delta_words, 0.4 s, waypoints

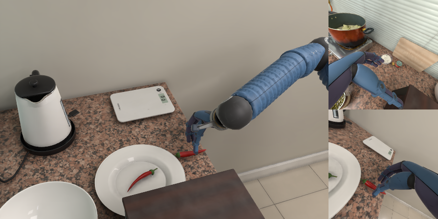R 114 753 720, -20 98 -5, -26 0 97, 32, tips 15 18 145, 23 65 142, 6 65 142, -11 65 137. L 93 528 62, -61 66 43, 30 -30 90, 116, tips 15 27 139, 23 -111 142, 6 -111 142, -11 -111 137. Camera 817, 2 65 76, 100 -3 0

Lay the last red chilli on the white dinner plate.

R left 24 down 49 away 4 tipaway 0 open 2t500500500i500501500m500501500r500501500 L away 1 tipaway 0
